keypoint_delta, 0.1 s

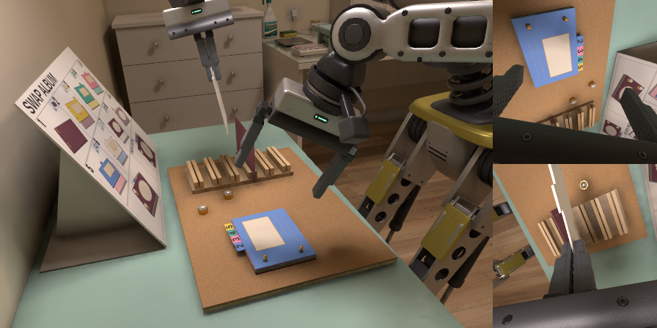R -67 170 698, 18 98 -9, -98 18 -10, 1. L 36 261 481, -44 89 12, -89 -45 1, 110. Base. Camera 404, -2 45 89, 100 5 0

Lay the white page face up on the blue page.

R508507480524489481534491486 L519482507479456524451497499 B500500500
